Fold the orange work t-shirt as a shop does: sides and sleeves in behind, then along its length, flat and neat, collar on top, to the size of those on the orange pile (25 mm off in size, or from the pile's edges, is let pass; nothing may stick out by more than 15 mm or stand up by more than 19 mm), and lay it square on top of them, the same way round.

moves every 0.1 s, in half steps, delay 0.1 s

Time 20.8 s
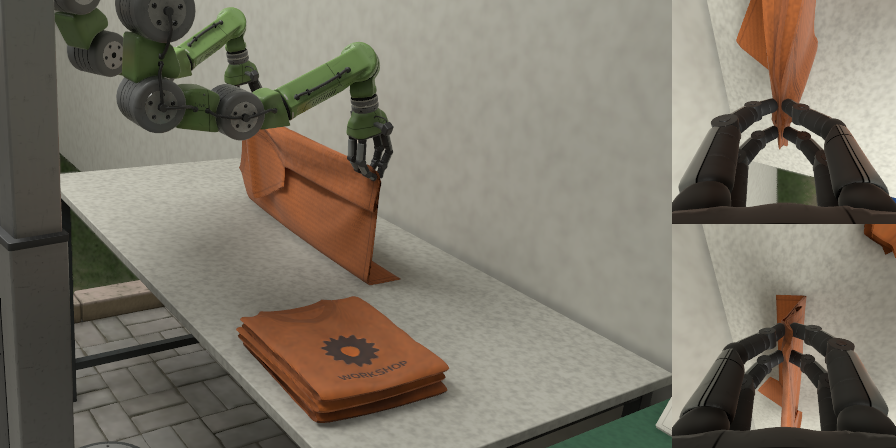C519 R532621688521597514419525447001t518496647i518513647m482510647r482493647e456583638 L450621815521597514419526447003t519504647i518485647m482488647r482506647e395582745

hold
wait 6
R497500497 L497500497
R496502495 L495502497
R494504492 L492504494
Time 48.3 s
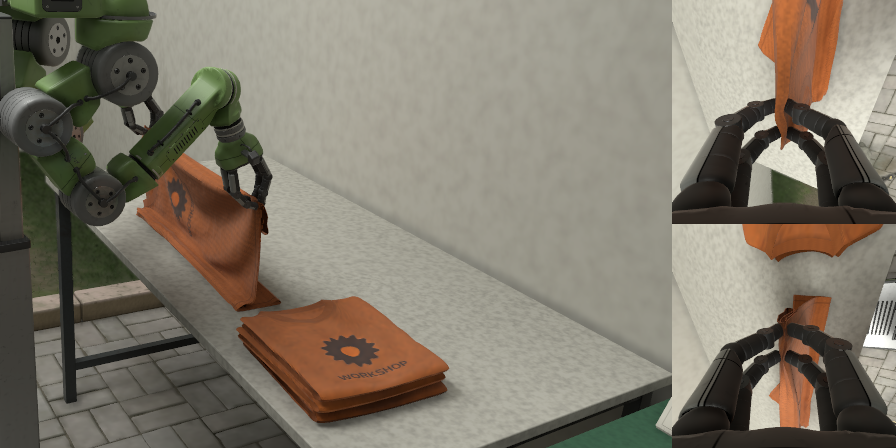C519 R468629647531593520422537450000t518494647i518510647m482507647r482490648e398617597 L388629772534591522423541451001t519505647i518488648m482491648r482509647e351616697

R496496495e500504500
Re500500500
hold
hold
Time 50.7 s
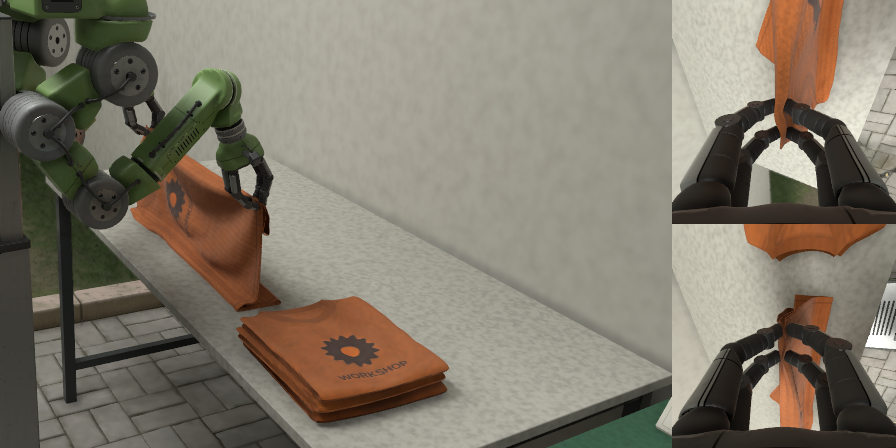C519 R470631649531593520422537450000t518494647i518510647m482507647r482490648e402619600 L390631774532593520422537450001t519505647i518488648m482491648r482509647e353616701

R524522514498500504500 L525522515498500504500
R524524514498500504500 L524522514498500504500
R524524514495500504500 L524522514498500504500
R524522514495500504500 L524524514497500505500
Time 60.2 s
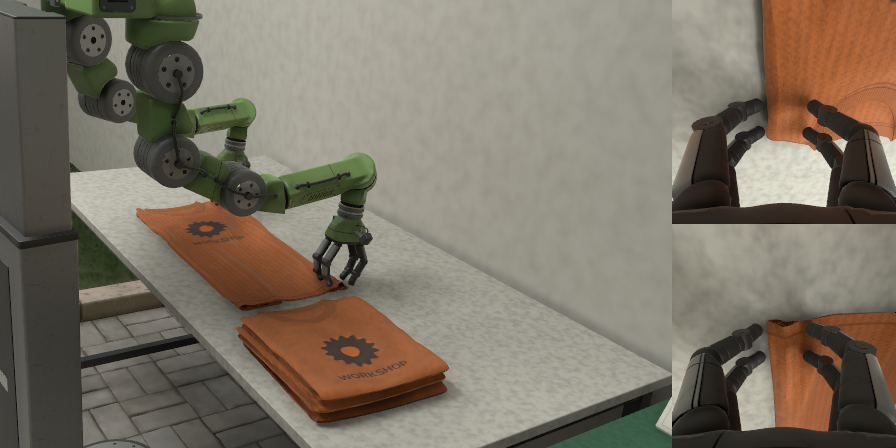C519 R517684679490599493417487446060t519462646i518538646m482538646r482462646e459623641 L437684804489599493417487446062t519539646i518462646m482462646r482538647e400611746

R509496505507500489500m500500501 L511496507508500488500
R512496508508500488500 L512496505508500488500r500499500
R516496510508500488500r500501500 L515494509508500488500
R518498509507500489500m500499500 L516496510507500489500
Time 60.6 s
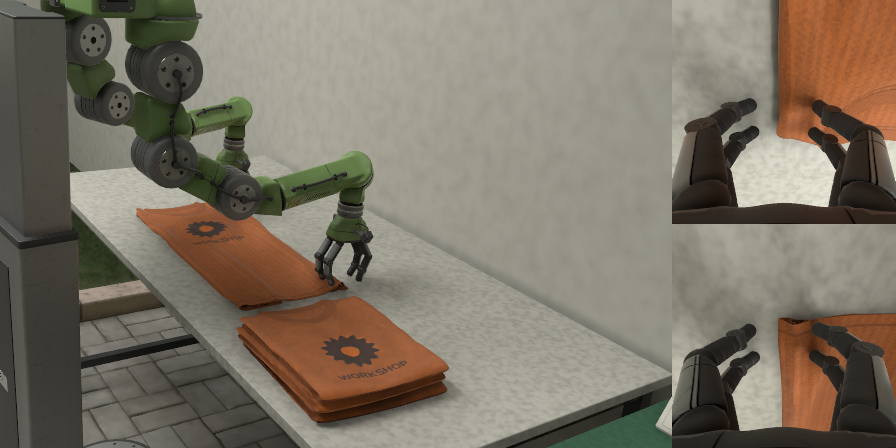C519 R520684681498600498416497445061t519462646i518539646m482539647r482461647e457625639 L440683806498600499416497446061t519538647i518462647m482462647r482538647e398614744

R516496510505500491500 L517494512505500491500
R517494512505500491500 L518494509505500491500
R519492510506500492500 L519492510506500492500
R518488509505500493500 L518490509505500493500
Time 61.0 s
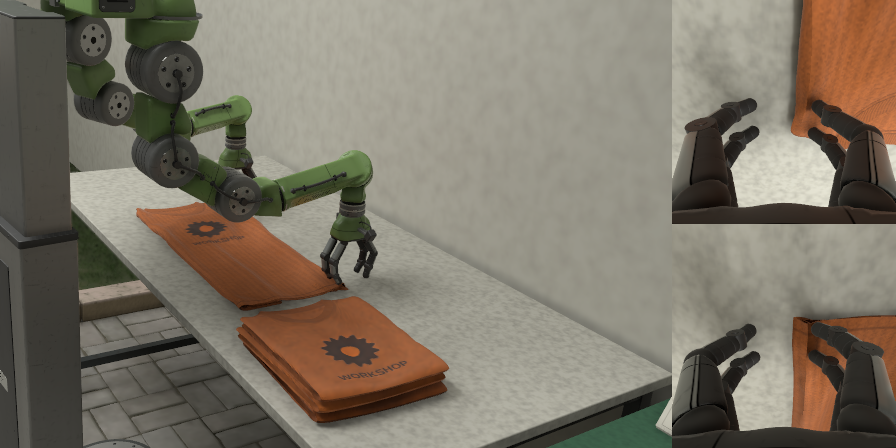C519 R524683684504600502416504445061t519462646i518539646m482538647r482462647e457626640 L444683809504600503416505446061t519538647i518462647m482462647r482538647e398614744

R515484509503500495500 L518484509
R513480510 L514478507
R512472508 L511470507
R507464502 L505464503
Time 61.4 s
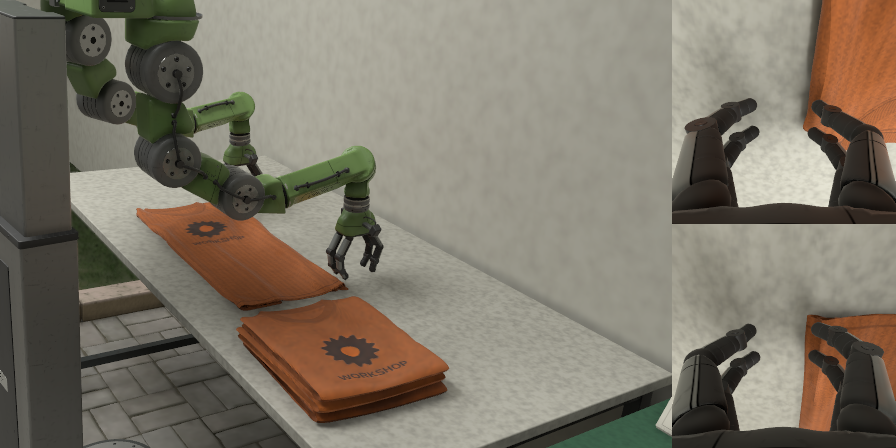C519 R528679686506600504417507445061t519462646i518539646m482538647r482462647e459624641 L448678811505600504416507446061t519538647i518462647m482462647r482538647e400611746

R500460497498502504500 L500458497498500501500
R492456494497500505500 L492456494497500505500
R488456492495500507500 L487456490495500507500
R481460487495500507500 L481460487495500507500
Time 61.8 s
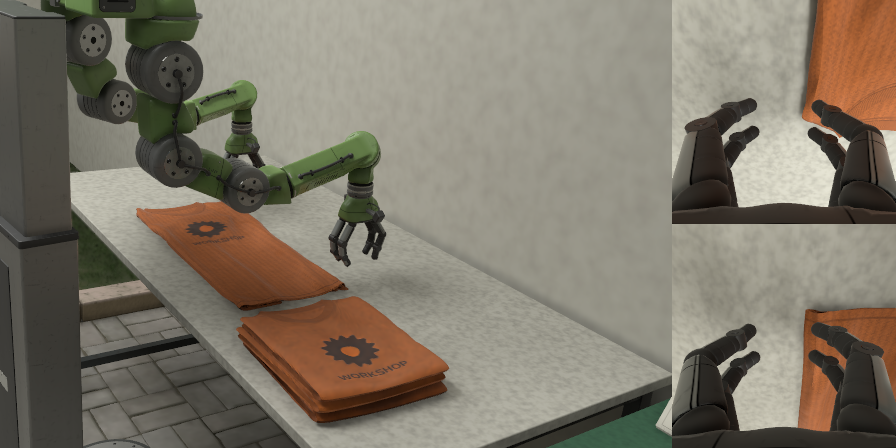C519 R527670685503600502416504445061t519462646i518539646m482538647r482462647e461620642 L447670811503600502416504446061t519538647i518462647m482462647r482538647e400608746

R479466487497500505500 L479466484497500505500
R484480490 L484478490e497500497
R493492495 Le500502500
L499498498
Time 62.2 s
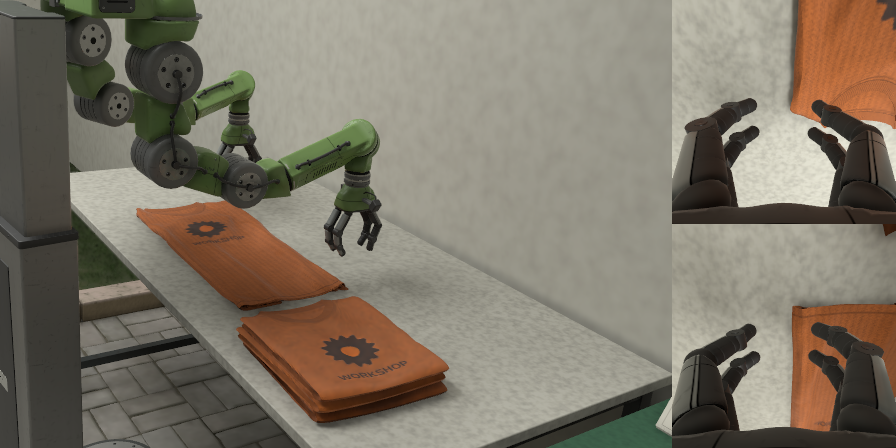C519 R524666683501600500416501445061t519462646i518539646m482538647r482462647e460619641 L444665809501600501416501446061t519538647i518462647m482462647r482538647e399608745

hold
R499500498
hold
R497494497e504490502 L497492497e503496503
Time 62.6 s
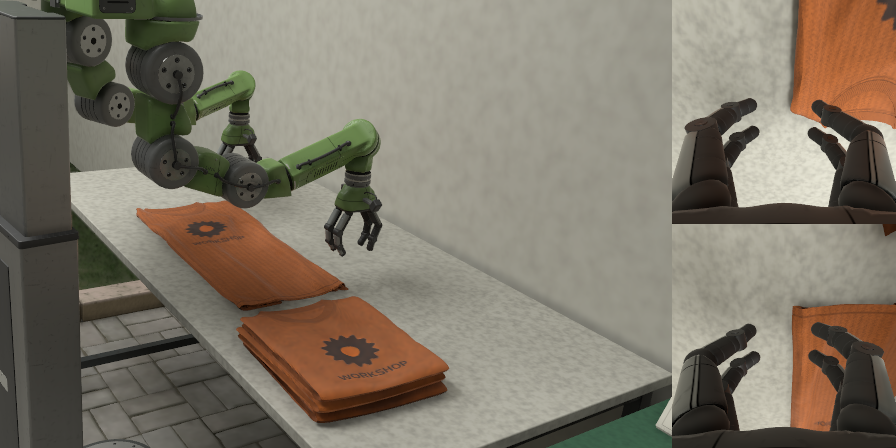C519 R524666684501600500416501445061t519462646i518539646m482538647r482462647e460619641 L444665809500600501416501446061t519538647i518462647m482462647r482538647e399607745

R499484498e504480502 L497482497e503486503
R499470498e505468503 L499468498e504470505
R499456498e505460503 L499456498e504458505
R499446498e505454503 L497448497e504452505
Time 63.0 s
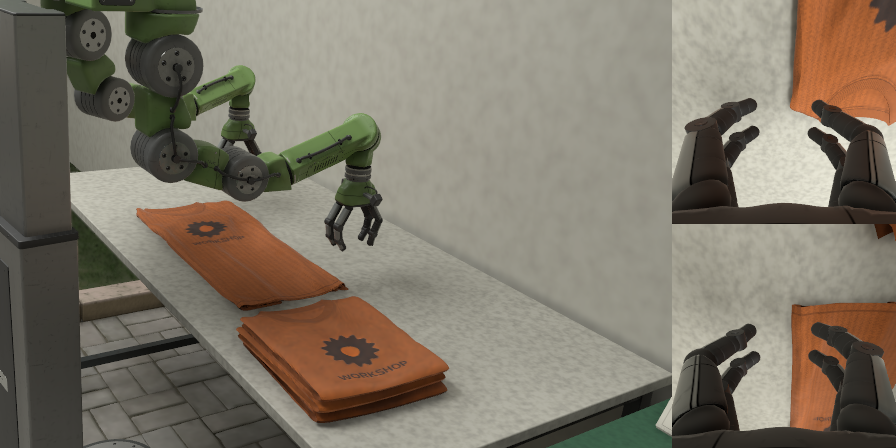C519 R524660684501600500416501445061t519462646i518539646m482538647r482462647e460613641 L444659809500600501416501446061t519538647i518462647m482462647r482538647e399602745

R499448498e505452503 L497448497e503452503
R497452497e504452502 L497452497e503452503
R497454497e504452502 L500452497e504452505
R499454498e504454502 L500454497e504452505
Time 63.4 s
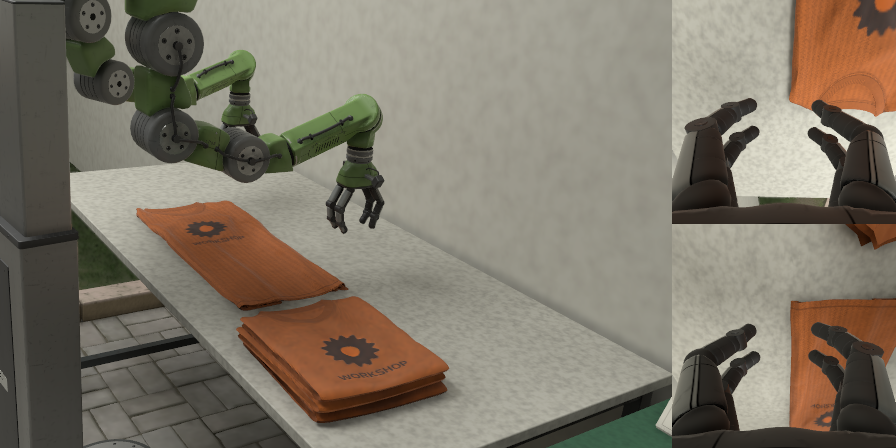C519 R524649684501600500416501445061t519462646i518539646m482538647r482462647e460603641 L444649809500600501416501446061t519538647i518462647m482462647r482538647e399593745

R499456498e505454503 L499454498e503454503
R499456498e505456503 L497456497e503454503
R497460497e504458502 L497460497e503456503
R499468498e504462502 L497468497e503462503
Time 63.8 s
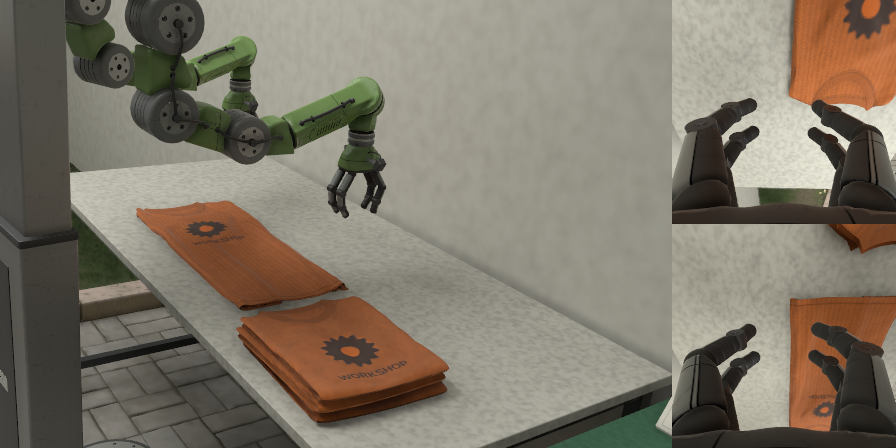C519 R524640684501600500416501445061t519462646i518539646m482538647r482462647e460593641 L444640809500600500416501446061t519538647i518462647m482462647r482538647e399583745

hold
R499496498
hold
hold
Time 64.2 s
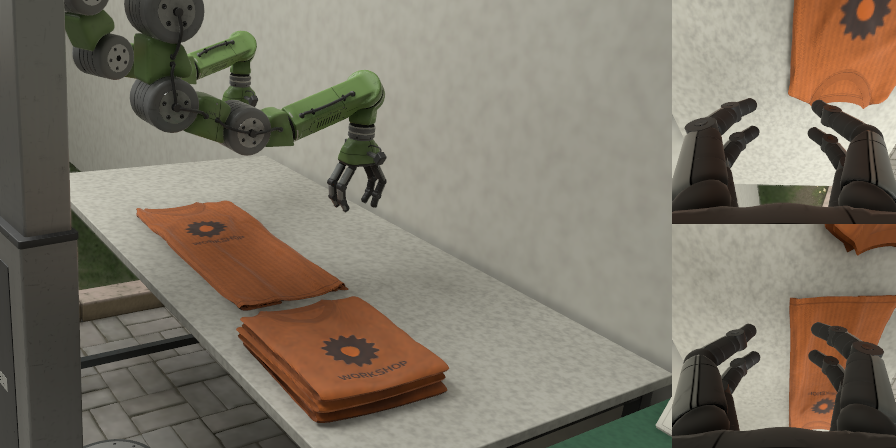C519 R524639684501600500416501445061t519462646i518539646m482538647r482462647e460591641 L444638809500600501416501446061t519538647i518462647m482462647r482538647e399581745

hold
hold
B499502496
B496507488
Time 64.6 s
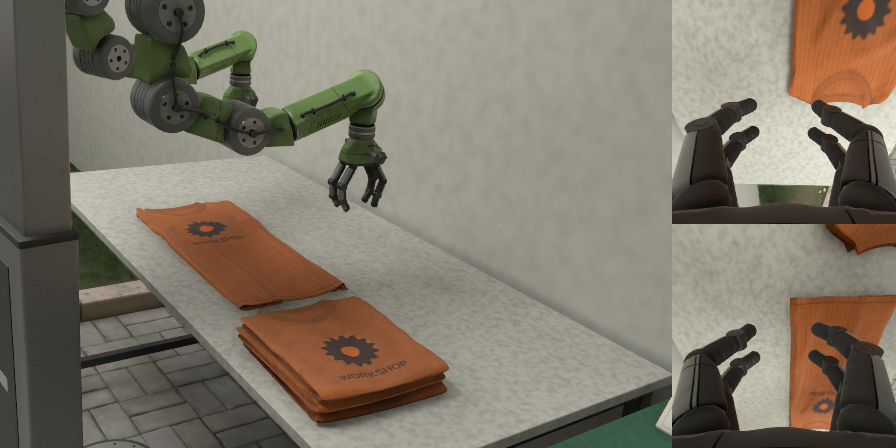C519 R524639683501600500416501446061t519462646i518539646m482538647r482462647e460591641 L444638809500600501416501446061t519538647i518462647m482462647r482538647e399581745

R497498497 B493512478
B490518469
R493494498500500500500 B488523460
R493496501 B485528451
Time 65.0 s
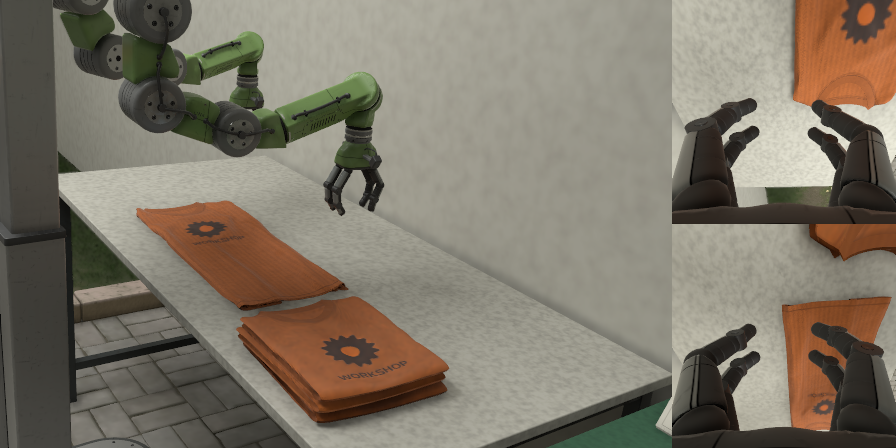C519 R520639674500600500412500453061t519462646i518539646m482538647r482462647e452591637 L451638805500600501412501453061t519538647i518462647m482462647r482538647e400581746

L496498501 B483532443
B481536437
B479540431
B478543426
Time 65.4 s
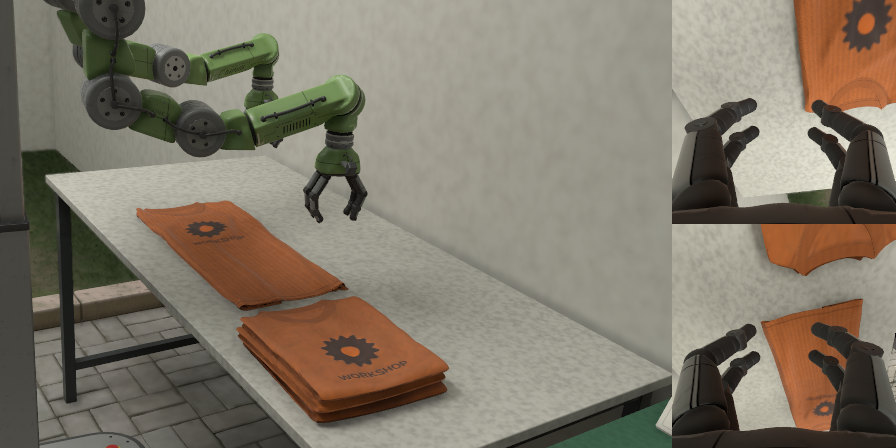C519 R509639658500600500406500467061t519462646i518539646m482538647r482462647e440591633 L462638799500600501405501468061t519538647i518462647m482462647r482538647e402581748

B477545421
B477546418
B476548416
B476549416
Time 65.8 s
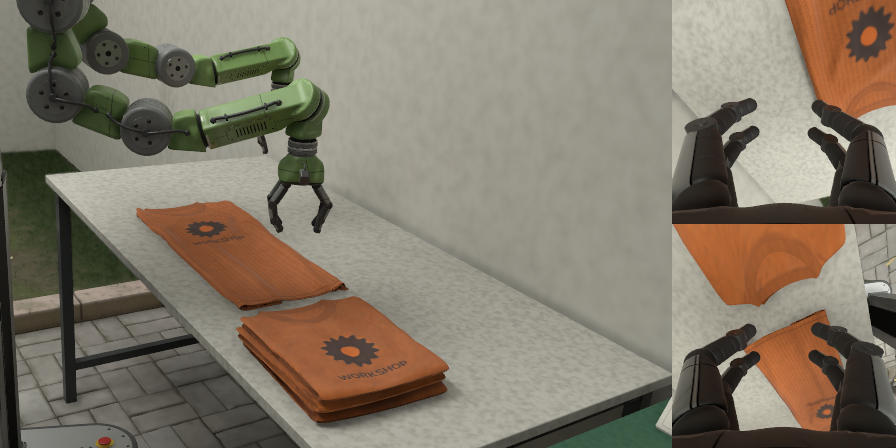C519 R486639635500600500400500493061t519462646i518539646m482538647r482462647e410591629 L477638783501600500400501493061t519538647i518462647m482462647r482538647e408581749

B476548417
B477547418
B477546420
B478544424
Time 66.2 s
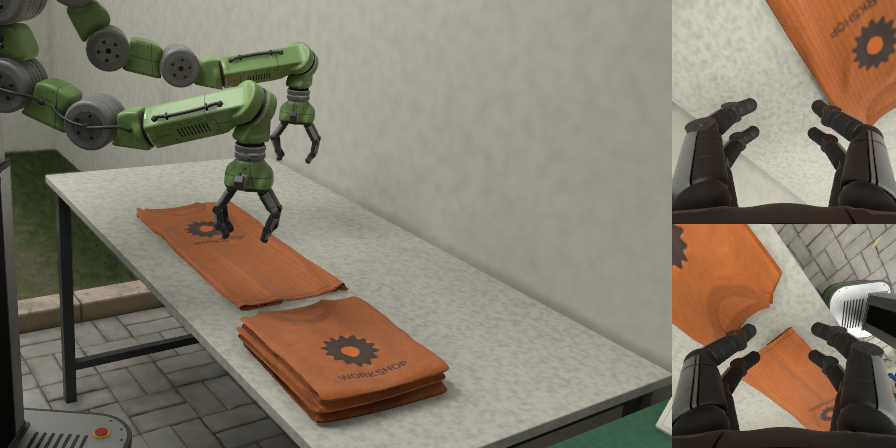C519 R461639620500600500401500517061t519462646i518539646m482538647r482462647e386591632 L488638766501600500402501517061t519538647i518462647m482462647r482538647e412581750

B479540429
B481537435
B483533442
B485529449
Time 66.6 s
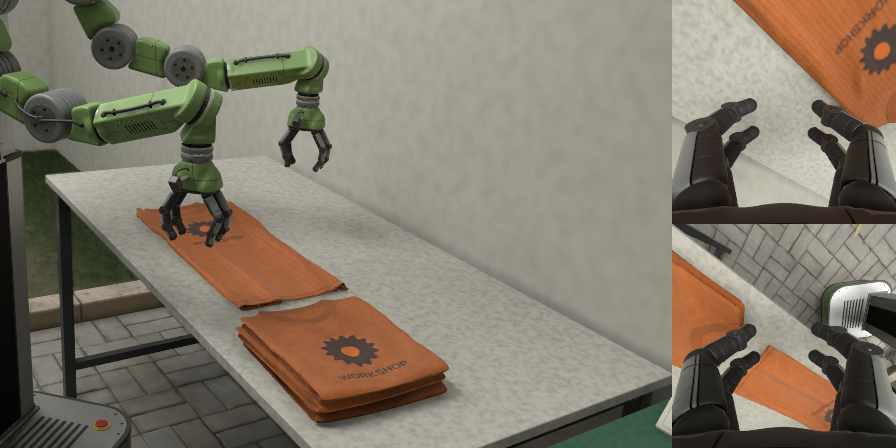C519 R441639613500600500406501534061t519462646i518539646m482538647r482462647e371591637 L493638752501600500406501534061t519538647i518462647m482462647r482538647e415581750

B487524457
B489519466
B492513476
B495508485
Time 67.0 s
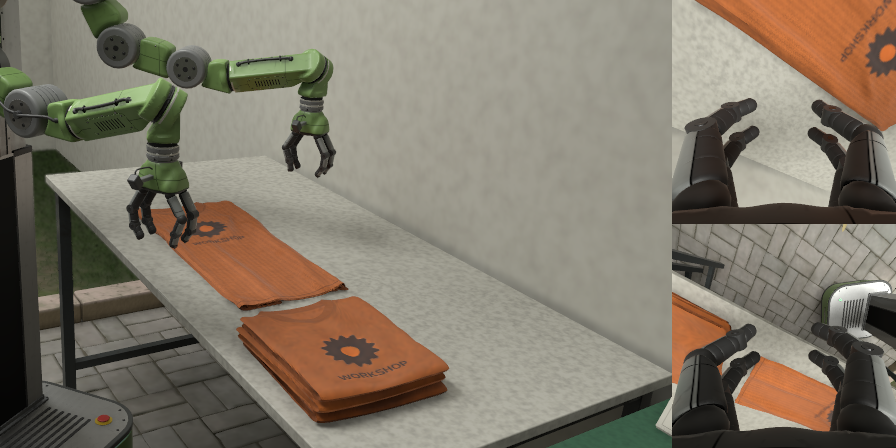C519 R426639611500600500411501545061t519462646i518539646m482538647r482462647e358591644 L495638742501600500411501546061t519538647i518462647m482462647r482538647e418581749

hold
R497500496
hold
hold
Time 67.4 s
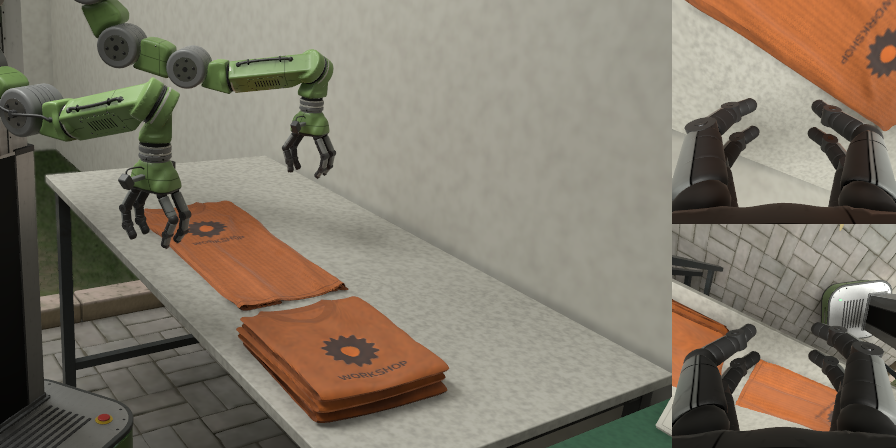C519 R425639610500600500411500546061t519462646i518539646m482538647r482462647e357591645 L495638741501600500412501547061t519538647i518462647m482462647r482538647e418581749

hold
L496498503500500500500
hold
hold
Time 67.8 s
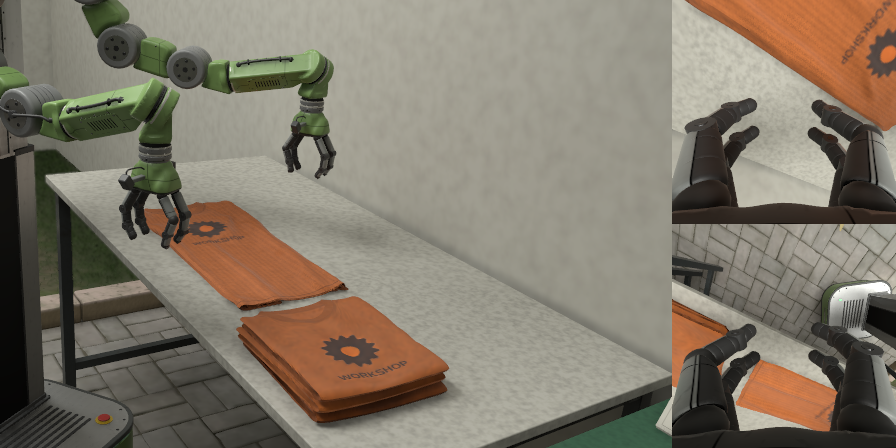C519 R425639610500600500411501546061t519462646i518539646m482538647r482462647e357591645 L495638741501600500412501547061t519538647i518462647m482462647r482538647e418581749

hold
Rt500499500m500501500r500499500
R497498505t500498500i500501500m500502500r500498500 L496498499t500502500i500498500m500498500r500502500
R498498513500502500500 L494500501500502500500
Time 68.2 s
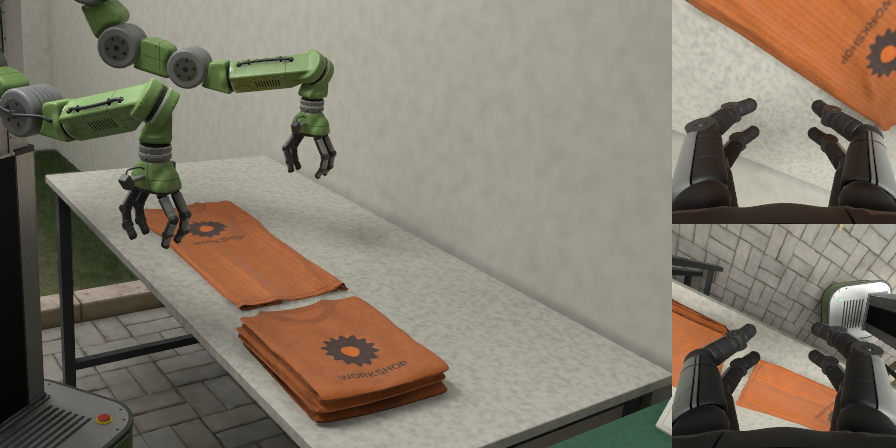C519 R425639610500600500411500546061t519461646i518539646m482539647r482461646e357591645 L495638741500600500412500547061t519538647i518462647m482462647r482538647e418581749

R498500525500504500500 L490502502500504500500
R498502537500506500500i500501500 L488504500500506500500
R499504551500508500500 L486508498500506500500
R501506563500508500500 L484512499500508500500
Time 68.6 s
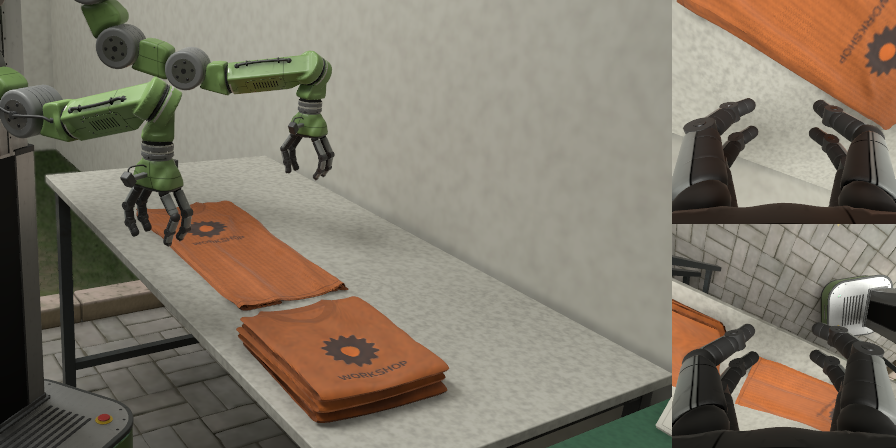C519 R425639618500600500413500550063t519460646i518539646m482540647r482460646e355592648 L493640741500600500413500550064t519540647i518460647m482460647r482540647e416582749

R501512577500510500500 L480516500500510500500
R503516587500512500500 L478522500500512500500
R502520593502514500500 L475526498500514500500
R502522593502514500500 L475528498500514500500
